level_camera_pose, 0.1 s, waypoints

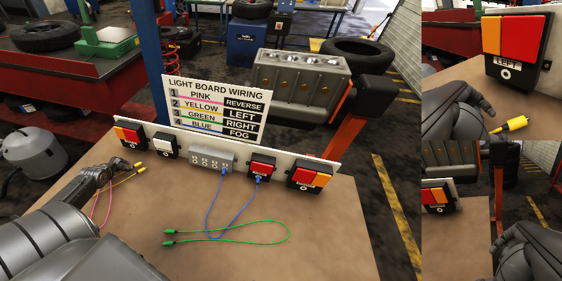R 478 512 52, -60 77 24, 61 24 75, 26, tips 12 13 105, 12 66 105, 5 37 62, -8 34 55, -18 33 50. L -356 668 518, 49 78 38, 62 -1 -79, 16, tips 13 -19 104, 13 -59 105, 6 -36 62, -9 -34 55, -18 -33 50. Base. Head 32 45. Camera 693, 0 70 71, 100 0 0
R620628263440577524561524575026t500500500i500500500m500500500r500500500l500500500 L411667380549578538562499421016t500500500i500500500m500500500r500500500l500500500 B500500500 E500500

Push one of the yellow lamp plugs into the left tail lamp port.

R619628263441577525562524575026m500500499 L413670381549578538561500421011t500496500i500505500r500500499l500500499 B500501500 E499500
